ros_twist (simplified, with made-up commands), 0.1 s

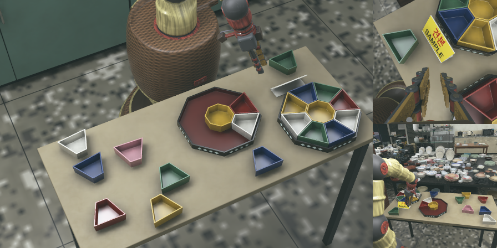R 497 34 901, 20 29 -94, 82 -58 0, 22. Camera 1572 -971 2439, -51 34 -79, 56 83 -1

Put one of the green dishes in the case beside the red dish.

twist: {linear: {x: -0.051, y: 0.182, z: -0.007}, angular: {x: 0.02, y: 0.09, z: -1.26}}
gripper: {position: 0.022}
